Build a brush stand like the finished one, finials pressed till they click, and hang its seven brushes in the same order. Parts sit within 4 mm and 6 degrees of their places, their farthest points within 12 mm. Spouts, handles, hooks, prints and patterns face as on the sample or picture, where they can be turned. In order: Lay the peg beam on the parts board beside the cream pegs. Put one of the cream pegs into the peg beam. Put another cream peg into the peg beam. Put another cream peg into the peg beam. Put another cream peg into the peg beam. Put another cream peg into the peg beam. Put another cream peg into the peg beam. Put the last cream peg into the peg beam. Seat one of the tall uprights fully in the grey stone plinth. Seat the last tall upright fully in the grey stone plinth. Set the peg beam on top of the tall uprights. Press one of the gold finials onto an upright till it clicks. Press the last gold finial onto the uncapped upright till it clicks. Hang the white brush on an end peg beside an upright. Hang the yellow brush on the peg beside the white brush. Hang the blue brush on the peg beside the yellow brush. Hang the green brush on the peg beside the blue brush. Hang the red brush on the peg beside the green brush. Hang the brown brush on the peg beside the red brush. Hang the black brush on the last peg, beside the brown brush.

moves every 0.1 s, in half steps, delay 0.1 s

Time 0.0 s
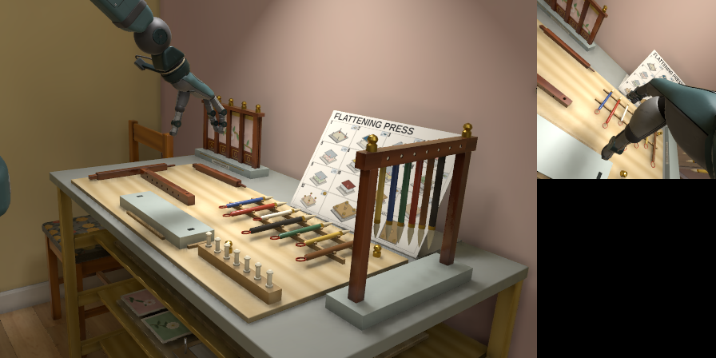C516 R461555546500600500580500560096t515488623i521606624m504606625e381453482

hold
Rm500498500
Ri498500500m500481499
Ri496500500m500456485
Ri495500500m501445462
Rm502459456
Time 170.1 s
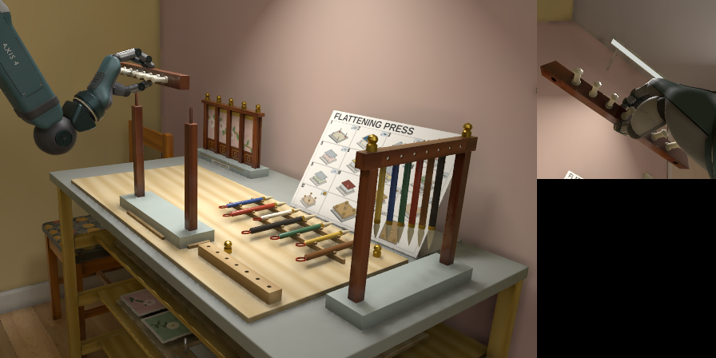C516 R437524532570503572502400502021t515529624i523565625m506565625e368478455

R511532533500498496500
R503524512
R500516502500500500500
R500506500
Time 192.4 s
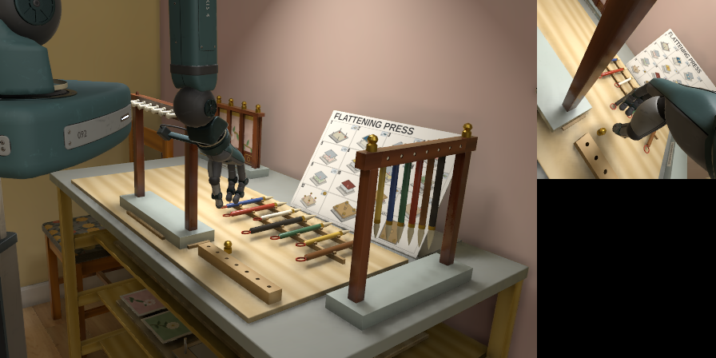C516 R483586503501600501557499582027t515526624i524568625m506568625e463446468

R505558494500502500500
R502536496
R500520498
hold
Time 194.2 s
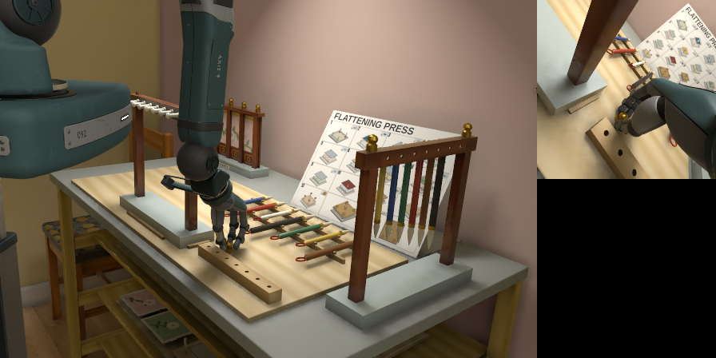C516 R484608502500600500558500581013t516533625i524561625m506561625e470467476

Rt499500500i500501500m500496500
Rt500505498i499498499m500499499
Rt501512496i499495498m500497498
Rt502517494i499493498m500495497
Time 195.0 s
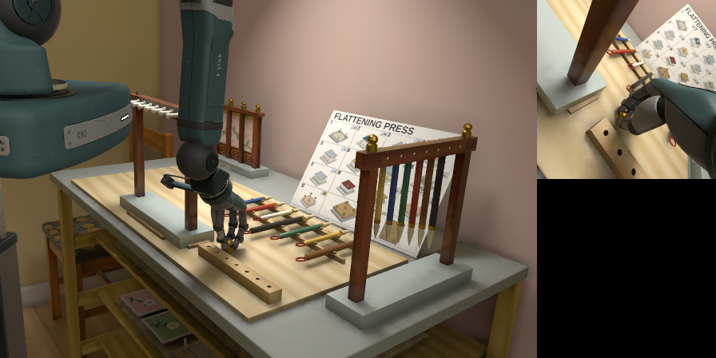C516 R484606502500600500558500581006t516538624i524559625m506559625e470466476

R500404518498496500500
R501386532498496500500
R501380544498494502500
R498380556498492502500
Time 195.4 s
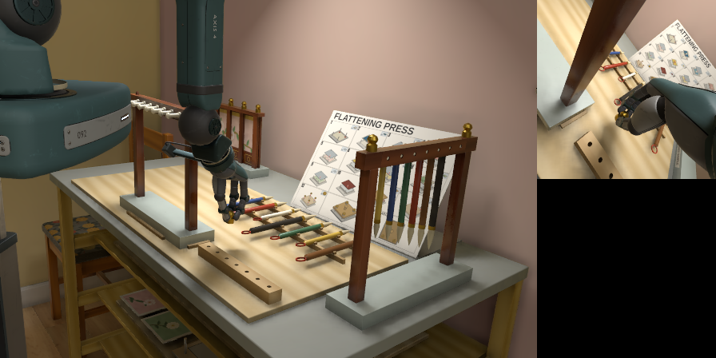C516 R484589505500600500556500583006t516538623i524559625m506559625e464449470

R493384564496490502500
R484392575496488504500
R471402584496486504500
R451414585496482502500t501514495i498491497m500492496
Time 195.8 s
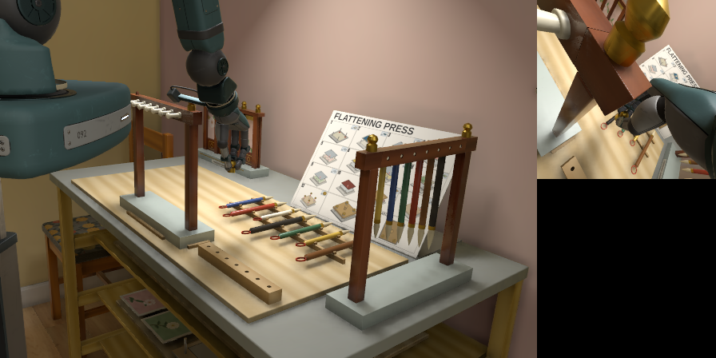C516 R483564518499600497550503586006t516538623i524559625m506559625e452432460

R435422586498478500500
R419430582500476500500
R411436579502476498500
R406438577504476498500
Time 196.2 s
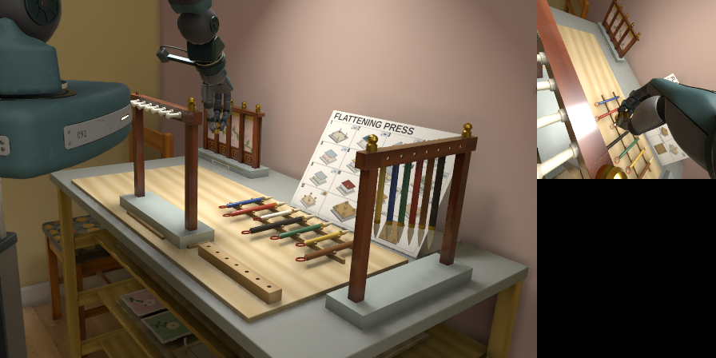C516 R471548535499600495537505593006t516538624i524559625m507559625e443426458

R402440574504476498500
R398444572504476498500
R394446570504478498500
R393452565504478500500
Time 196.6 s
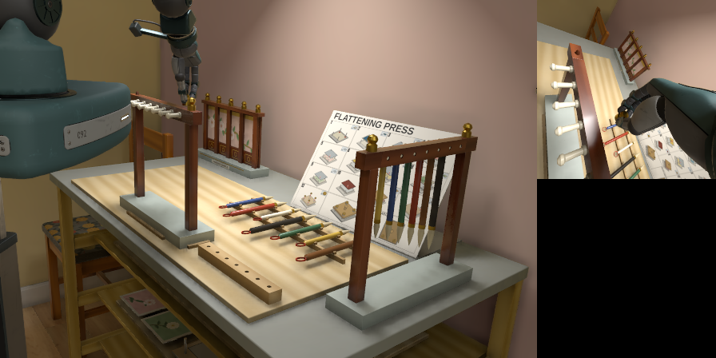C516 R452536551501600497520502598006t516538624i524559625m507559625e434425458

R391458563504478500500
R398470556504480500500
R411484547504482500500
R434502533504488500500
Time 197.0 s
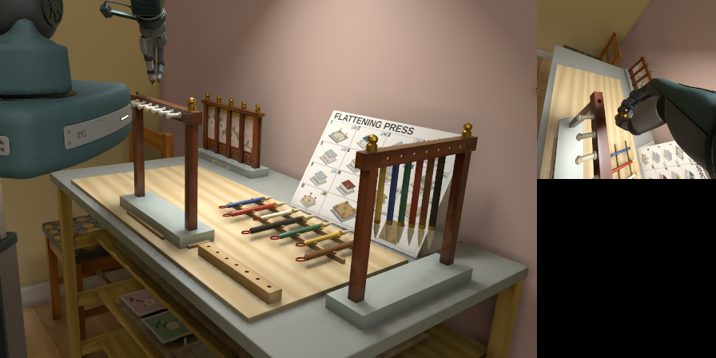C516 R431527564502600500505500600006t516538624i524559625m507559625e427426461

R460518518504494500500
R483522508502498500500
R494518501
R498510500
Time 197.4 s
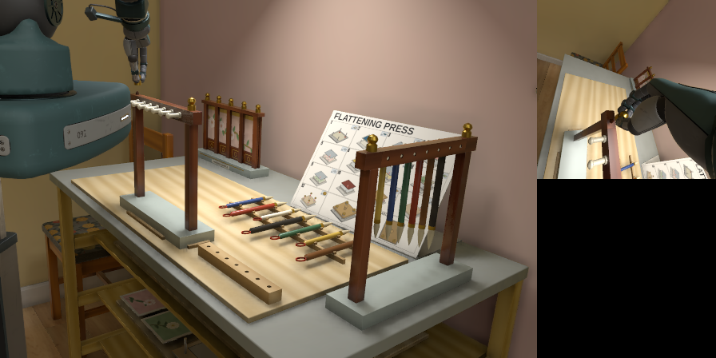C516 R422529569502600502499498600006t516538624i524559625m507559625e424429465

hold
hold
hold
R500506496506500501500
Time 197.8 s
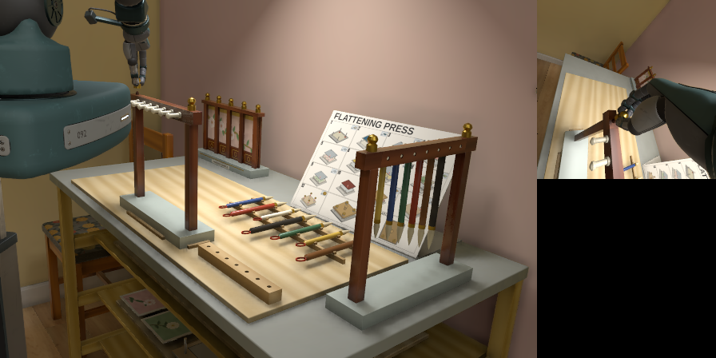C516 R421530569502600502499498600006t516538624i524559625m507559625e424430466

R499512492512502501500
R499516494
R500516496
R500516500
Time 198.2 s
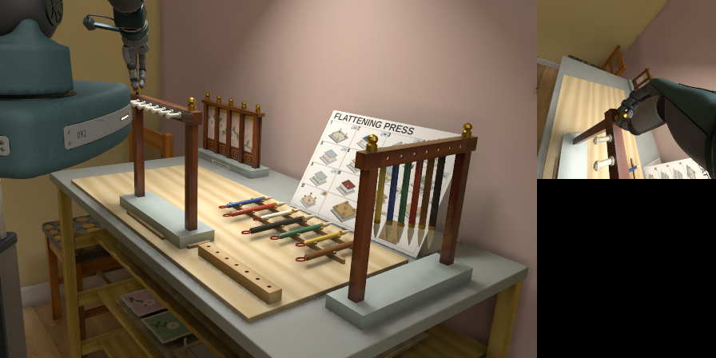C516 R421533568501600507500493600006t516538624i524559625m507559625e424429465

R500516500
R500514498
R500518496
R500520498t502513495m499491496
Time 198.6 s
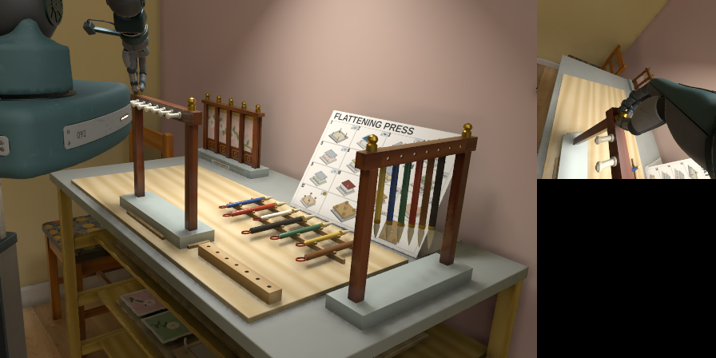C516 R421535568501600508500492600006t516538623i524559625m507559625e424430466

hold
hold
R500510498498500500500t501507498i499496499m500495498
R500500498500500500500t500500501i500501500m501500500
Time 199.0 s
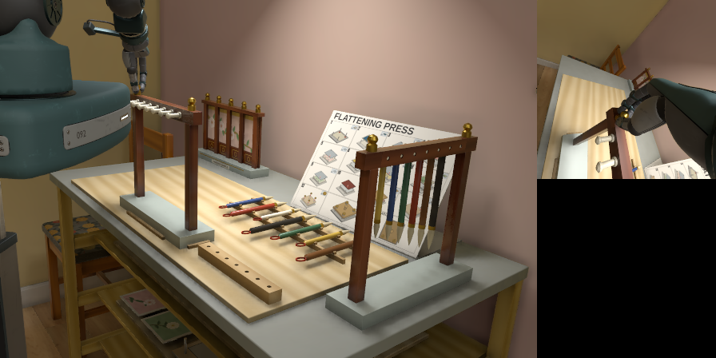C516 R421535568501600508500492600006t515538623i524559625m506559624e424430466

R500498498t500498500i500502500m501502500
Rt500496500i500504500m500504500
R500498500t500490500i500508500m500509500
Rt500489500i500509500m500510500
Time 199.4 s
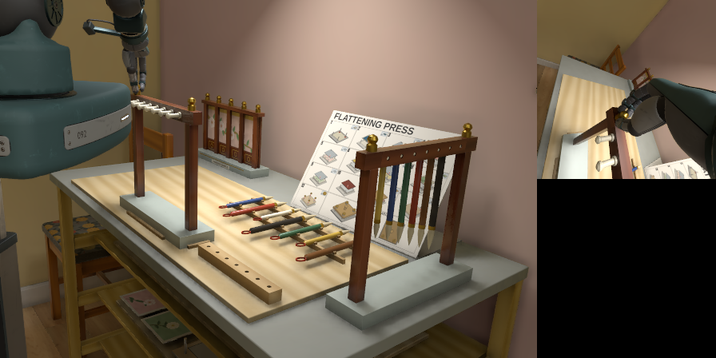C516 R421535568501600508500492600013t515535624i524563625m506562625e424430466

Ri500506500m500506500
Rt500496500i500501500m500501500
R500498500
R500486500
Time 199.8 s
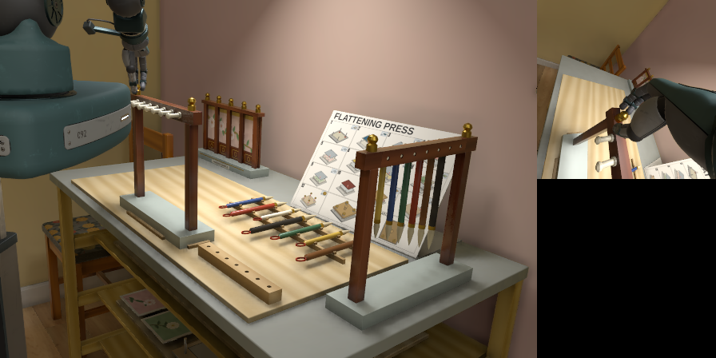C516 R421534568501600508500492600029t515525624i524569625m506570625e424430466

R500472500
R500462498
R500462498
R500470500
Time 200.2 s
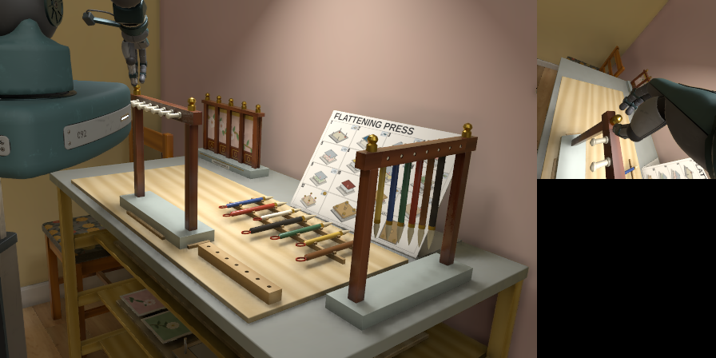C516 R421529568501600508500492600029t515525624i524568625m506569625e424428464

R500482500
hold
R500496500
hold
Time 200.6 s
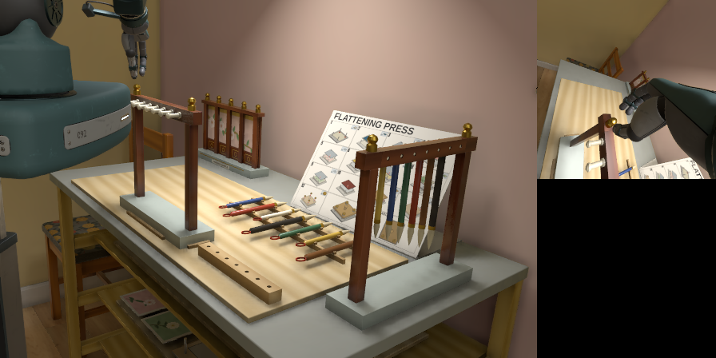C516 R421525568501600508500492600029t515525624i524568625m506569625e423426462

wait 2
Rt500499501i500502501m500499500
Rt500491502i499511502m499490494
Rt500479502i497522502m499481479
Rt500469499i494530499m499477461
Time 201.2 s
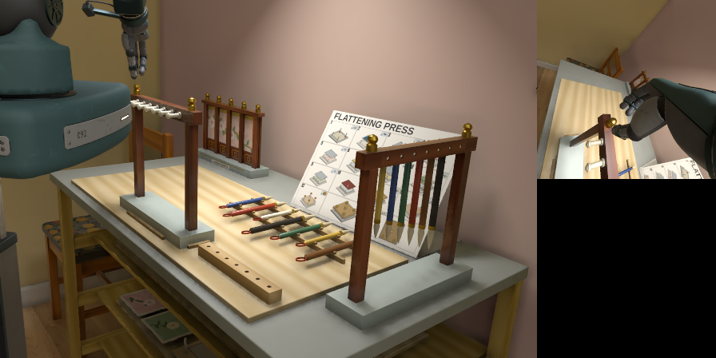C516 R421525568501600508500492600034t515520625i524575627m506563621e423426461

Rt500474498i495526497m500486460
Rt500482497i495515496
Ri496506498m501499489
Rm501500495
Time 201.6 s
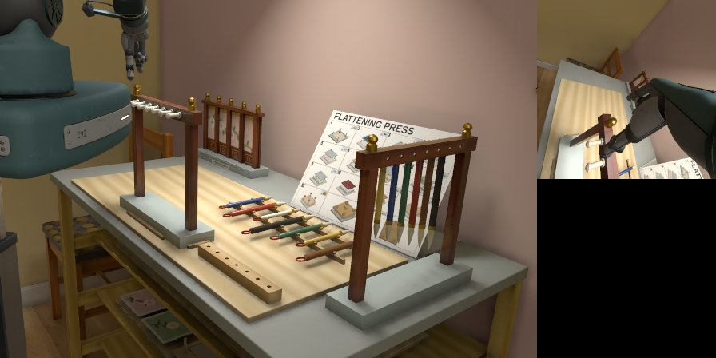C516 R421525568501600508500492600069t515490624i517603625m506544578e423426461

hold
B500500498
B500500490
B500500478
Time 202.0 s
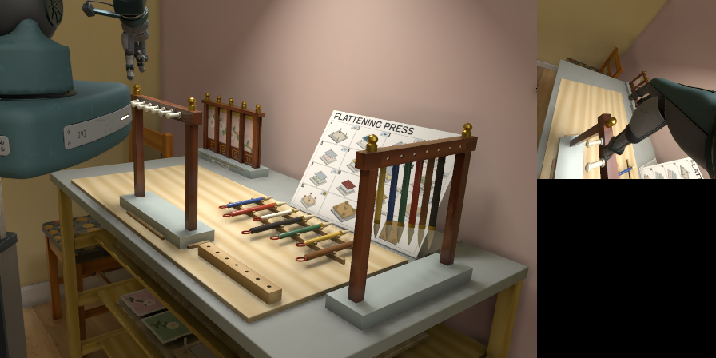C516 R422525568501600508500492600072t515488623i515606624m507544574e424426461

R502500498 B500500465
B500500454
R502500498 B500500444
B500500436
